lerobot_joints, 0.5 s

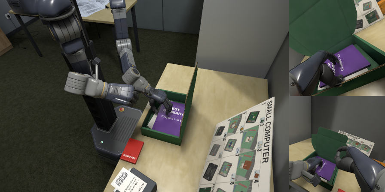R joints 33 5 18 124 57 -102 -23, 380 -272 241, 22 44 -87, 96 8 28, 0, tips 33 78 94, 28 109 121, 6 40 64, -10 38 59, -22 37 54. L joints -64 22 8 68 -47 -62 75, 446 -159 41, 23 -12 -97, -97 -8 -22, 43, tips 16 -20 124, 24 -76 125, 6 -80 125, -10 -40 61, -22 -40 55. Torso joints 661. Base. Camera 647 -709 786, -32 61 -73, 92 38 -9
{"right_j1.pos": 32.5, "right_j2.pos": 5.3, "right_j3.pos": 18.2, "right_j4.pos": 123.8, "right_j5.pos": 57.0, "right_j6.pos": -102.3, "right_j7.pos": -23.4, "right_grip.pos": 0, "right_thumb_x.pos": 33.0, "right_thumb_y.pos": 78.2, "right_thumb_z.pos": 94.2, "right_index_x.pos": 28.5, "right_index_y.pos": 109.4, "right_index_z.pos": 121.0, "right_middle_x.pos": 5.6, "right_middle_y.pos": 40.1, "right_middle_z.pos": 63.6, "right_ring_x.pos": -10.0, "right_ring_y.pos": 37.9, "right_ring_z.pos": 58.9, "right_little_x.pos": -22.0, "right_little_y.pos": 37.2, "right_little_z.pos": 54.5, "left_j1.pos": -63.9, "left_j2.pos": 22.3, "left_j3.pos": 8.0, "left_j4.pos": 67.7, "left_j5.pos": -47.2, "left_j6.pos": -62.1, "left_j7.pos": 74.8, "left_grip.pos": 45, "left_thumb_x.pos": 15.7, "left_thumb_y.pos": -20.2, "left_thumb_z.pos": 123.6, "left_index_x.pos": 23.7, "left_index_y.pos": -76.3, "left_index_z.pos": 125.4, "left_middle_x.pos": 6.0, "left_middle_y.pos": -79.8, "left_middle_z.pos": 125.0, "left_ring_x.pos": -10.1, "left_ring_y.pos": -40.4, "left_ring_z.pos": 61.3, "left_little_x.pos": -21.5, "left_little_y.pos": -39.5, "left_little_z.pos": 55.3, "t1.pos": 660.6, "forward.pos": 0.0, "left.pos": 0.0, "turn_left.pos": 0.0}

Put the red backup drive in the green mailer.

{"right_j1.pos": 32.6, "right_j2.pos": 5.2, "right_j3.pos": 18.2, "right_j4.pos": 123.8, "right_j5.pos": 57.1, "right_j6.pos": -102.3, "right_j7.pos": -23.5, "right_grip.pos": 0, "right_thumb_x.pos": 33.0, "right_thumb_y.pos": 78.1, "right_thumb_z.pos": 94.2, "right_index_x.pos": 28.1, "right_index_y.pos": 109.6, "right_index_z.pos": 121.3, "right_middle_x.pos": 5.6, "right_middle_y.pos": 40.1, "right_middle_z.pos": 63.6, "right_ring_x.pos": -9.7, "right_ring_y.pos": 37.5, "right_ring_z.pos": 59.5, "right_little_x.pos": -21.3, "right_little_y.pos": 37.3, "right_little_z.pos": 54.5, "left_j1.pos": -62.3, "left_j2.pos": 24.6, "left_j3.pos": 10.0, "left_j4.pos": 68.9, "left_j5.pos": -38.7, "left_j6.pos": -65.3, "left_j7.pos": 67.0, "left_grip.pos": 76, "left_thumb_x.pos": 15.3, "left_thumb_y.pos": -3.6, "left_thumb_z.pos": 123.9, "left_index_x.pos": 23.7, "left_index_y.pos": -90.4, "left_index_z.pos": 125.3, "left_middle_x.pos": 6.2, "left_middle_y.pos": -90.8, "left_middle_z.pos": 125.1, "left_ring_x.pos": -10.0, "left_ring_y.pos": -40.3, "left_ring_z.pos": 65.3, "left_little_x.pos": -21.6, "left_little_y.pos": -38.7, "left_little_z.pos": 59.6, "t1.pos": 660.6, "forward.pos": 0.0, "left.pos": -0.1, "turn_left.pos": 0.0}
